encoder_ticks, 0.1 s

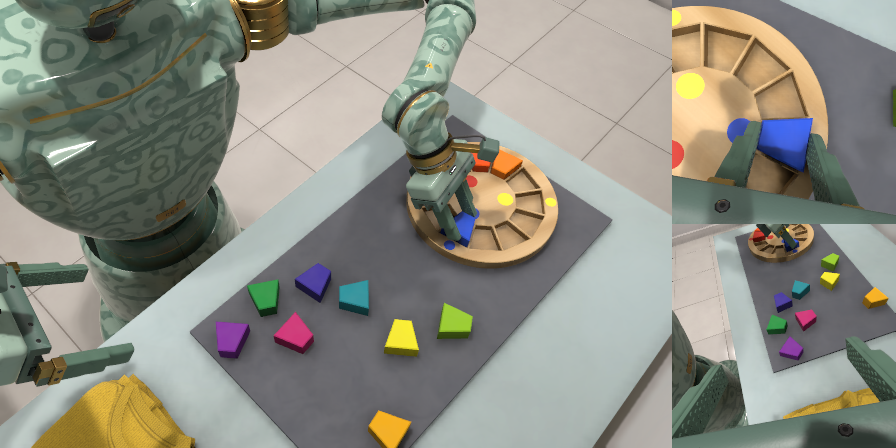R joints 71 54 -12 124 -100 111 -57, 445 -187 1012, 8 77 -63, 100 -6 5, 110. L joints 105 70 -90 130 86 -97 108, 541 321 814, 48 14 -86, 27 -96 0, 43. Torso joints 142. Base. Camera 825 -171 1600, -43 36 -83, 64 77 0
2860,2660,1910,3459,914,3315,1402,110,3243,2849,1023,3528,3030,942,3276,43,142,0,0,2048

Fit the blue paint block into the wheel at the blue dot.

2860,2660,1910,3459,914,3315,1402,110,3235,2849,1020,3528,3018,949,3276,35,142,0,0,2048
